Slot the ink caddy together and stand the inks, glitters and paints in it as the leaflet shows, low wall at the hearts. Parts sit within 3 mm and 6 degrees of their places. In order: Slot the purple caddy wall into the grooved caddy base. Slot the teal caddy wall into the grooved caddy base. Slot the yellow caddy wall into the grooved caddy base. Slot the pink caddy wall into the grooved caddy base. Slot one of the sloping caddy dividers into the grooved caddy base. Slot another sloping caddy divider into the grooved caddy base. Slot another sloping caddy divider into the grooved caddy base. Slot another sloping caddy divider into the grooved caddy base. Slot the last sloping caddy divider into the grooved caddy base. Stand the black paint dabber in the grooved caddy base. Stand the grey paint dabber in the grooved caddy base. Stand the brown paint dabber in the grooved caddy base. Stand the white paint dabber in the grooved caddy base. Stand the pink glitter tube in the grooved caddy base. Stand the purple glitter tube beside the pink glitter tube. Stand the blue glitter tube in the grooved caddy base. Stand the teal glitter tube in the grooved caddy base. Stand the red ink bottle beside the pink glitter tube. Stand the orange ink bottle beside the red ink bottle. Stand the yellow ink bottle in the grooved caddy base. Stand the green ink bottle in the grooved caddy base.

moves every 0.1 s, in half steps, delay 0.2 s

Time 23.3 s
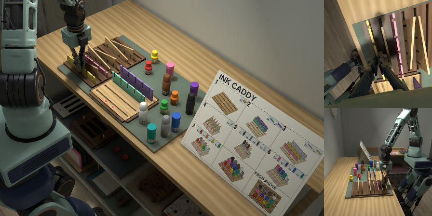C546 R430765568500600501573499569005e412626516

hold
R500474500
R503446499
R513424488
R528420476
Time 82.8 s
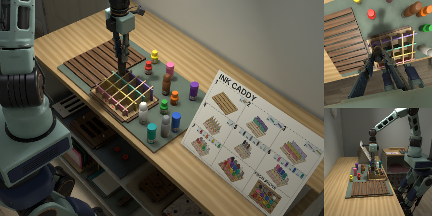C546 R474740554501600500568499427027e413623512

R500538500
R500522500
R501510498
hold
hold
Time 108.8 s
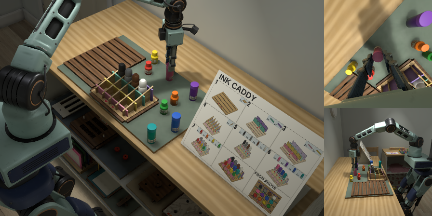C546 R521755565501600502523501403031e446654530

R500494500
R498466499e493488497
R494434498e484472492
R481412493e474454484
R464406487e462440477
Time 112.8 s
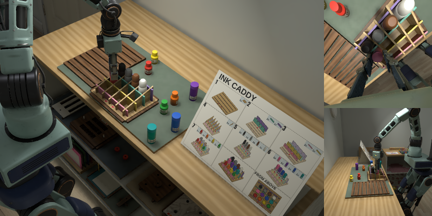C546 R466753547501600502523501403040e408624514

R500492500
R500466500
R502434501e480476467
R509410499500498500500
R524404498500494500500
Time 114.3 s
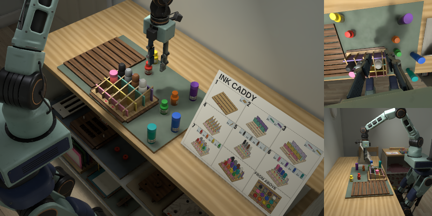C546 R513737541500600500585501447043e439628513

R606530486501448498503e586550498
R600532489503450499503e584554493
R583536491503460499500
R558534494501474498500
R529520498501486496500
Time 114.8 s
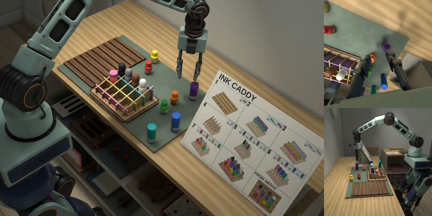C546 R541746537499600501600501491046e463643512

hold
R500498500501500498500
hold
hold
R499518502
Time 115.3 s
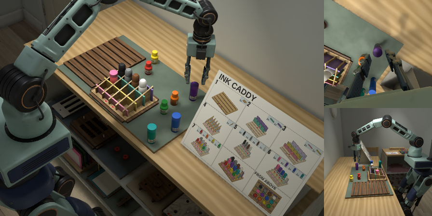C546 R545748536500600501600500497046e466646511

R499536504
R499538502
R500524500
R500510500
R500504500
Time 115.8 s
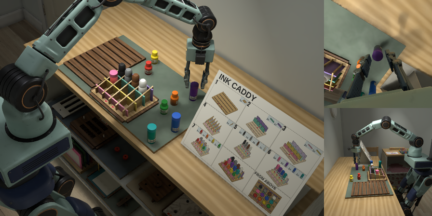C546 R544755537500600501600500497046e468649512

hold
R500500500500500500460
R500500500500500500460
R500500500500500500460
R500500500500500500466
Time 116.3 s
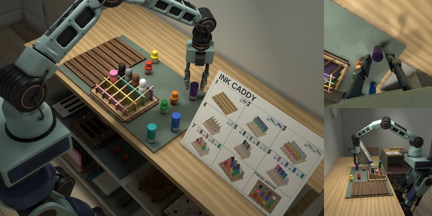C546 R544755537500600501600500497034e468649512

hold
hold
R498482499
R496452500
R483426500
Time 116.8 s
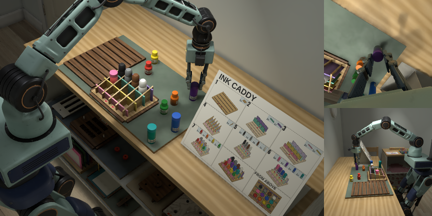C546 R544754537500600501600500497030e467648512

R466414500e456448492
R445416503
R426428504
R414442502
R406452501
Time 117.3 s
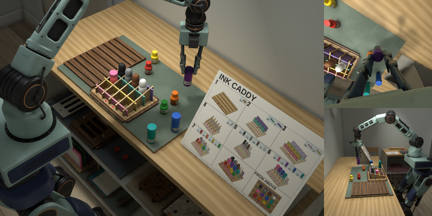C546 R533733537501600501600499497030e454633509

R405460503
R402464504
R401464501
R401462501
R401464503e438464455
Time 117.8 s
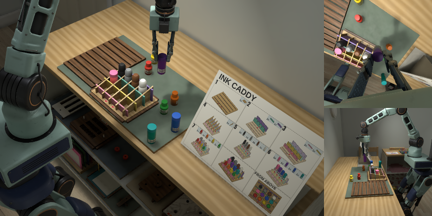C546 R506722538501600501600499497030e434617499

R401470503
R402488504
R408516501
R426550502
R459580502
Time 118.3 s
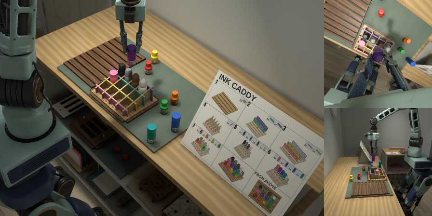C546 R479717539501600501600499497030e420608486

R485588501
R497574501
R500548500
R501520498
hold
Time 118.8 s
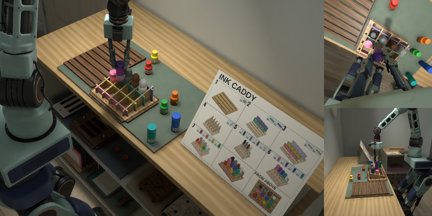C546 R474737539500600500600500497030e421612494

hold
hold
R500504500
R498510499501500498500
R498518499
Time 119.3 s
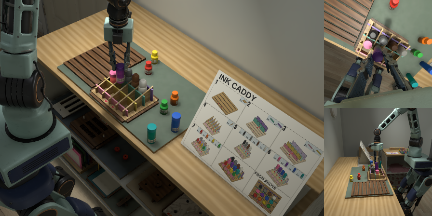C546 R474738539500600501600500497030e421612494

R498524499
R500532500
R500538500e504514529
R500542500
R500540500
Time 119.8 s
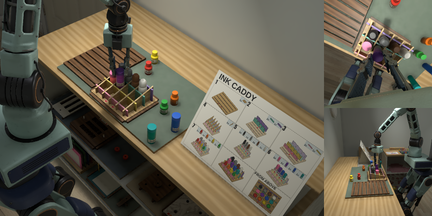C546 R473745539501600501600499497030e422615499

R501530498
R501520498
R498510499
hold
hold
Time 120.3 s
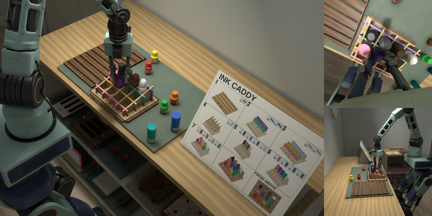C546 R473753539501600501600499497030e424618504

R502500501500500500510
R502500501500500500507
R500500500
hold
R500482500
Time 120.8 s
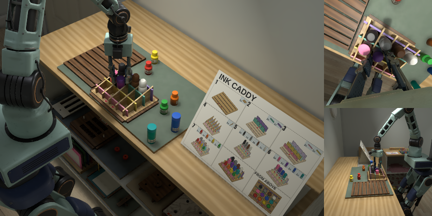C546 R473753539501600501600499497038e424618504

R500450500
R506424496
R518408487
R537418471
R560448450
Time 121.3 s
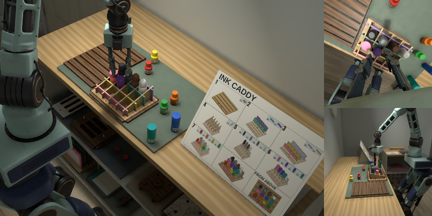C546 R475737537501600501600499497038e421612494

R578480435499500502504e525500490
R586502432
R583516433500500500506
R581522432498500499500
R584524431498500499500
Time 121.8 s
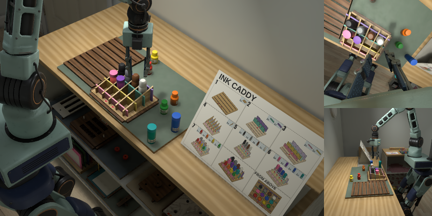C546 R495732521500600502600500497044e429611490

R584524431
R582524430e559526514
R581526432
R571528441
R554530454
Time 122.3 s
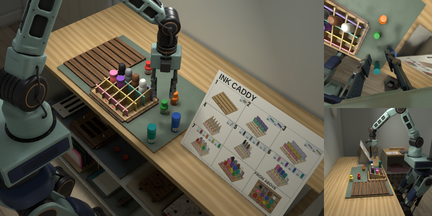C546 R518739502500600501600500497044e446618494

R532524472
R514510490
hold
R500498500500500500500
R500500500
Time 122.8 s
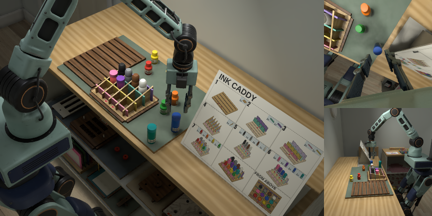C546 R526744495500600501600500497044e454622494

hold
R499506502
R499516502
R500534500
R500550500
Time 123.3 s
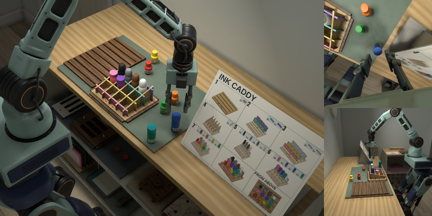C546 R526745495500600501600500497044e455623494

R500550500
R500534500
R501518498e505510510
Re499506508
hold
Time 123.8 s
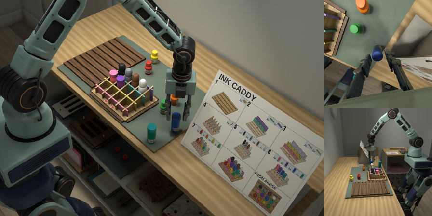C546 R526756495500600501600500497044e460628497

hold
R500500500500500500460
R500500500500500500460
R500500500500500500460
R500500500500500500466
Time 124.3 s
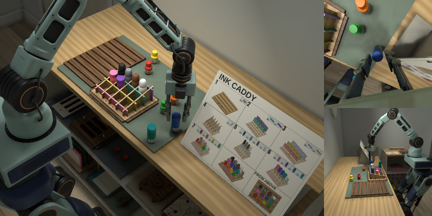C546 R526756495500600501600500497034e460628497

hold
hold
R497482501
R497452501
R488424508
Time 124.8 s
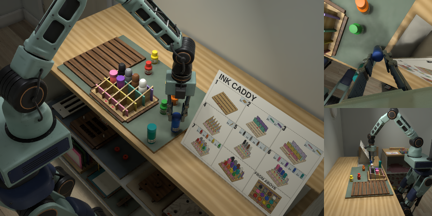C546 R526754495500600501600500497030e459627496

R477408521
R459414534
R443426545
R430442555e428464486
R421456562
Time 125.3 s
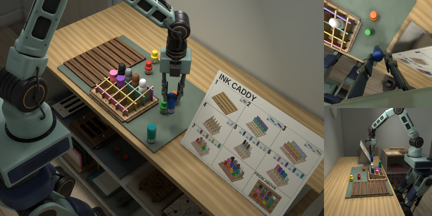C546 R517732502501600501600499497030e443616491

R420466566
R420470564
R418476563
R418486565
R424512561
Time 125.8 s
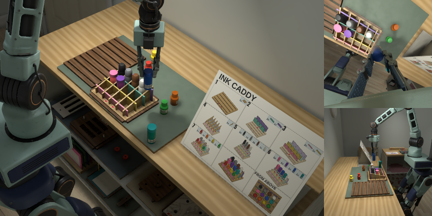C546 R495723520501600501600499497030e427609485

R436546551500500500500
R457566535e493516542
R481566516e502518546
R497548503e508514531
R501524498
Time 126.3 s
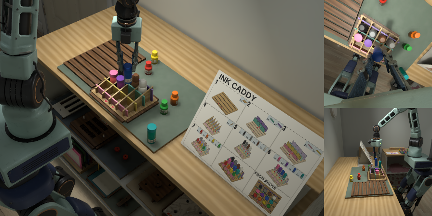C546 R481734531501600500600499497030e423611491

hold
R500498500
hold
hold
R500504500
R499510497502500501500
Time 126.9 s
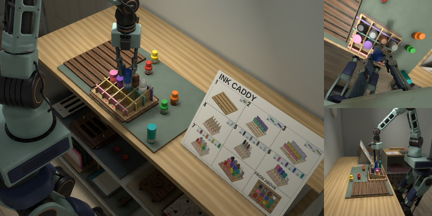C546 R481737531500600501600500497030e424612493

R499518497
R500524500
R500532500
R501540498
R500542500501500498500
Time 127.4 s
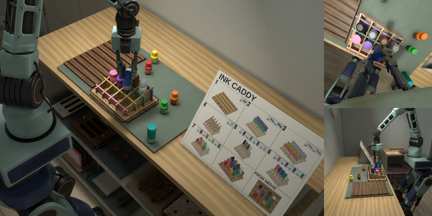C546 R481742531500600502600500497030e426613496

R500540500
R500530500
R500520500
R498510499
R498504499
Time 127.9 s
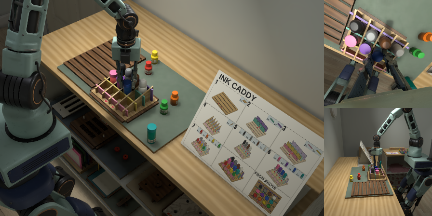C546 R481752531501600502600499497030e429617501

hold
hold
R500502500500500500510
R500502500500500500507
hold
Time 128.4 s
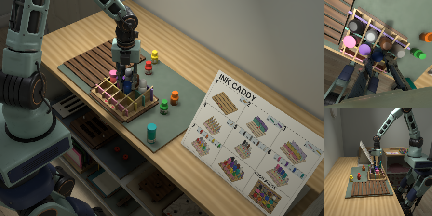C546 R481753531501600502600499497030e429617501

hold
R501482498
R501450498
R504426491
R512416473
